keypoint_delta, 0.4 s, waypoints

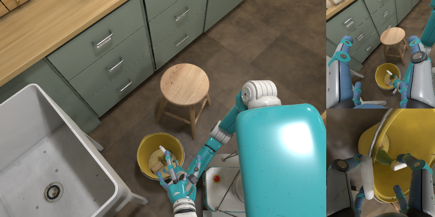R -35 1265 195, -33 86 39, 15 -36 92, 86, tips 0 -50 123, 49 0 123, 0 50 123, -50 0 123. L -2 707 120, -9 47 88, 89 -35 28, 126, tips 0 73 123, 73 0 123, 0 -73 123, -73 0 123. Camera 1530, -7 90 42, 100 7 0

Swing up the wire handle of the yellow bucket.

R493464507501499505500502497t500501500i500500500m500500500r500500500 L500500500
